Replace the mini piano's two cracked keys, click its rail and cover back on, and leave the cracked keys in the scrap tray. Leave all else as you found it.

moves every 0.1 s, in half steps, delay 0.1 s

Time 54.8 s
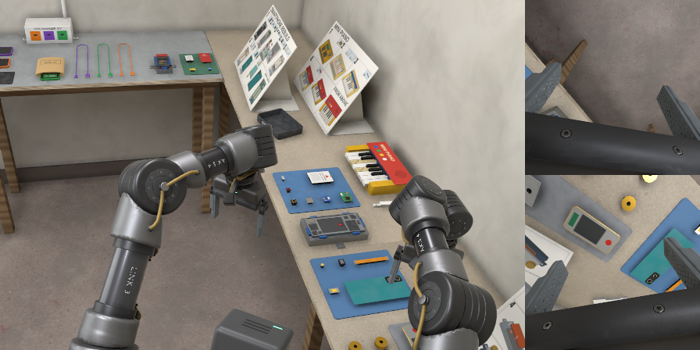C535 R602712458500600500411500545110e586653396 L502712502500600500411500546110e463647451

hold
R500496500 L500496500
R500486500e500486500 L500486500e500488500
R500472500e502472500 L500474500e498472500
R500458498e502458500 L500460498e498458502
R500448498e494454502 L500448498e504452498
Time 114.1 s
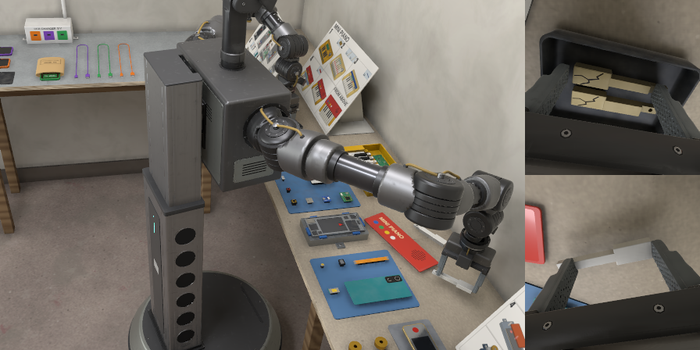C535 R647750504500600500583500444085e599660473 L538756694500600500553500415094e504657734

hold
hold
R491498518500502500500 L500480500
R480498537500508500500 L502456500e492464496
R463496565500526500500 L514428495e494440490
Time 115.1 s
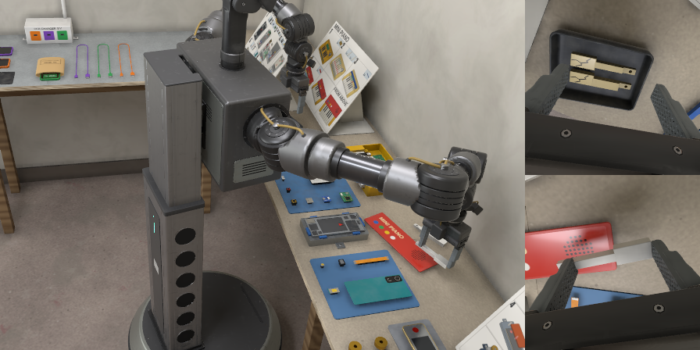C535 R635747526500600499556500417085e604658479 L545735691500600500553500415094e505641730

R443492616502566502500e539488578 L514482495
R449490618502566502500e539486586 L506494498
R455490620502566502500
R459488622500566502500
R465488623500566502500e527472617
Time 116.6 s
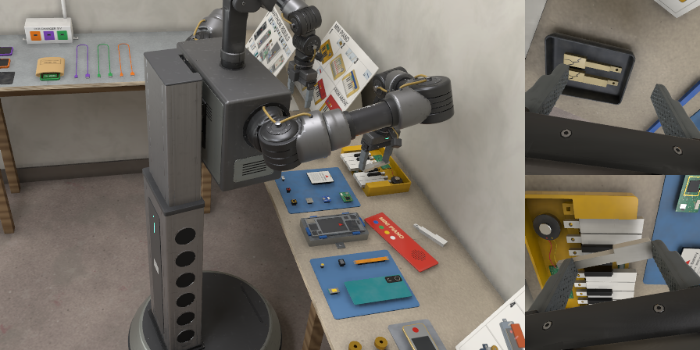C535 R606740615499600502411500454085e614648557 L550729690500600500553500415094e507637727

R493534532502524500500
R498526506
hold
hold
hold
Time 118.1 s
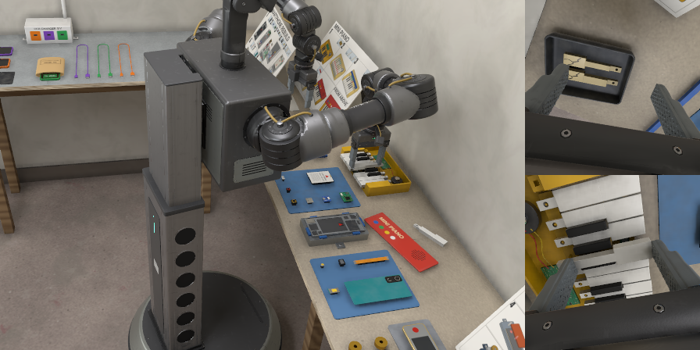C535 R603748624500600497404499472085e611654570 L550729690500600500553500415094e507637727

R504508500
R504512500
R504518500
R502522500
R502526500
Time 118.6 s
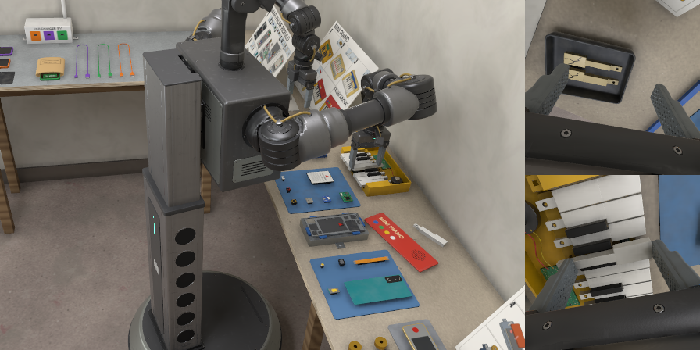C535 R603748624501600497404500472085e611655571 L550729690500600500553500415094e507637727

R502530500
R502532498
R502532498
hold
hold
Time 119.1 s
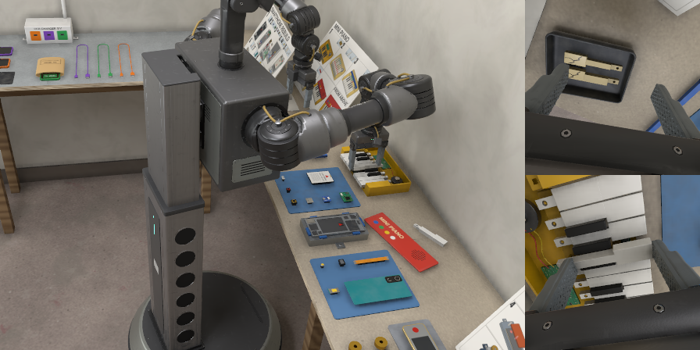C535 R603749624504600498404503472085e610655571 L549729689501600500553500415094e507637727

R502510496
R500494496
R500490498
hold
hold
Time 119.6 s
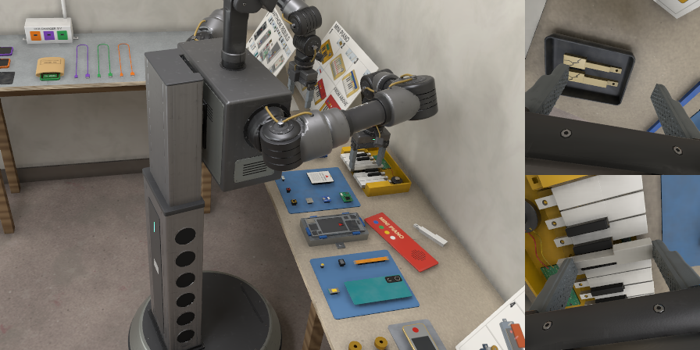C535 R604749624501600497404500472085e611655570 L550729690500600500553500415094e507637727

R496500500
R500508500
R502510500
R500508500
hold
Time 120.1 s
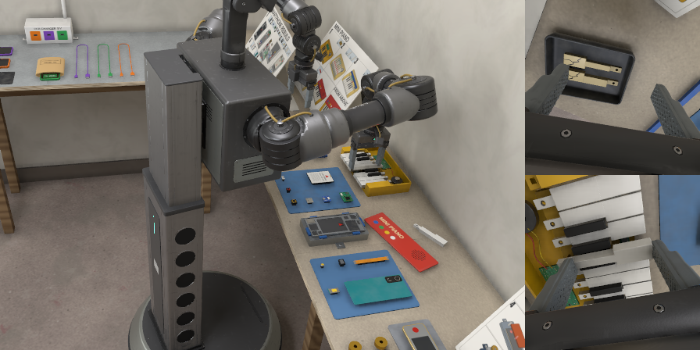C535 R603749624500600497404499472085e611656570 L550729690500600500553500415094e507637727

hold
hold
R500500500
R502502500
R502508500
R502512500
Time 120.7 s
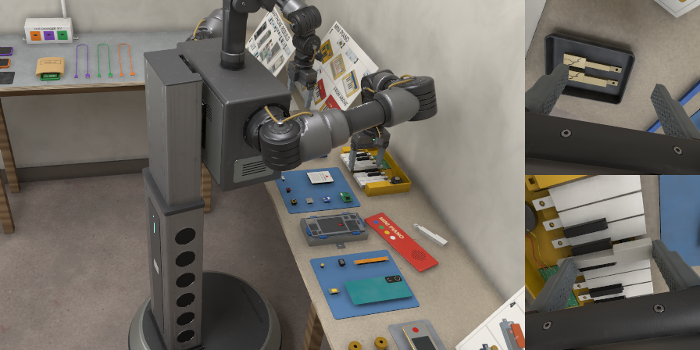C535 R603749624500600497404500472085e611656571 L550729690500600500553500415094e507637727

R500516500
R500520500
R500524500
R500522500
hold
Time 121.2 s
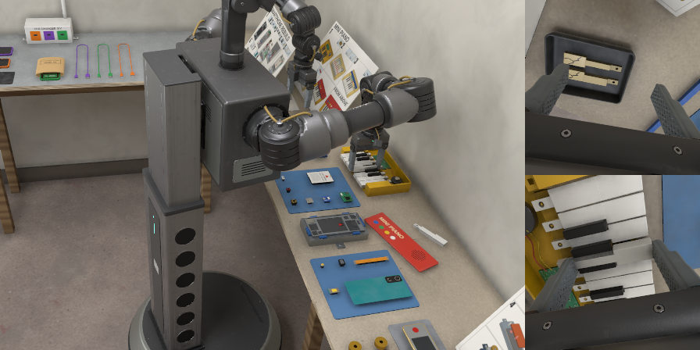C535 R603751624503600498404502472085e611657571 L550729689500600500553500415094e507637727

hold
R500506500
R500494500
R500492502
R500492502
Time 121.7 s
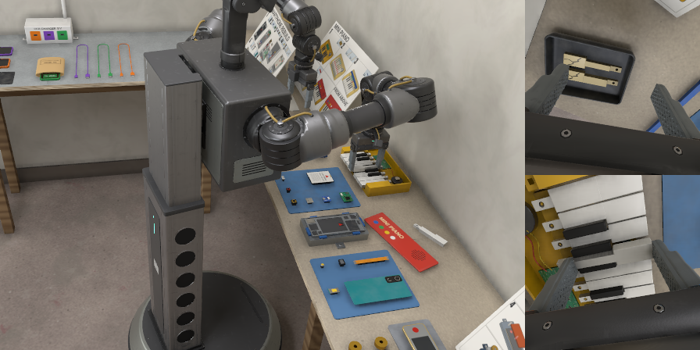C535 R604750624501600498404501472085e611657570 L550729690500600500553500415094e507637727

R498496502
R498500500
R498506500
R500510500
hold
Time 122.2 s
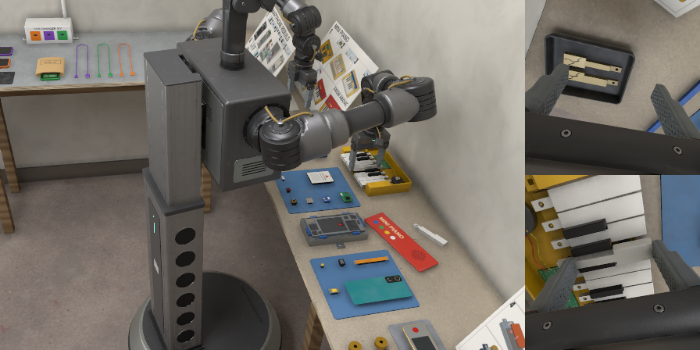C535 R603750624501600497404500472085e611657571 L550729690500600500553500415094e507637727

hold
hold
R500500500e498492502
R500494502 L500500500
hold
R498494502
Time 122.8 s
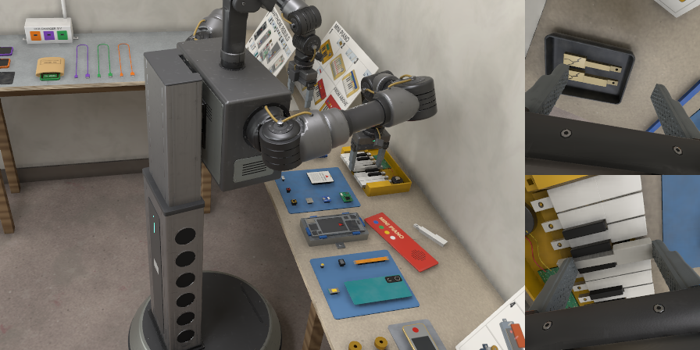C535 R603750624500600497404500472085e611656571 L550729690500600500553500415094e507637727

hold
R498500500
R500506500
R500510500
R500508502
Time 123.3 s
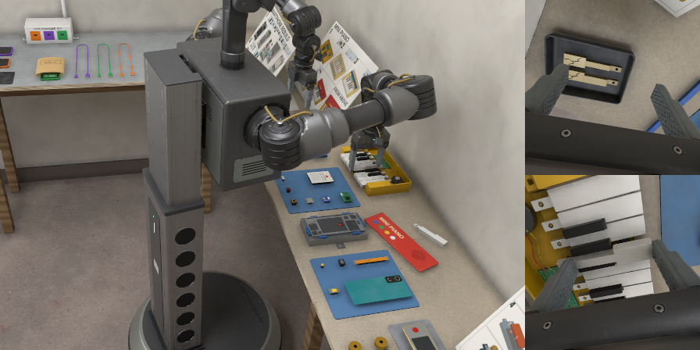C535 R603750624500600497404500472085e611656571 L550729690500600500553500415094e507637727

R500506502
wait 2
R500500502
R500494500
hold
R500494496
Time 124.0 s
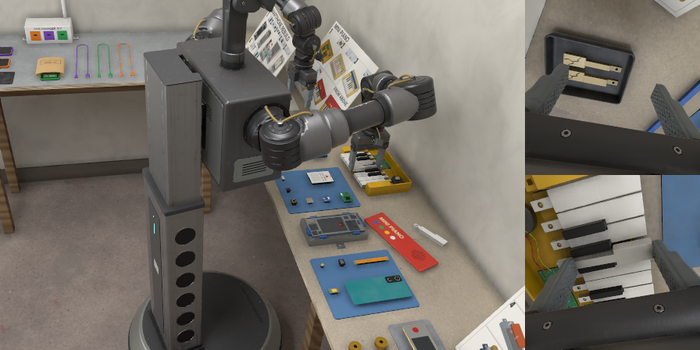C535 R603750624500600497404500472085e611656571 L550729690500600500553500415094e507637727

R500498496
R502502496
R502508496
R502510496
R500508496
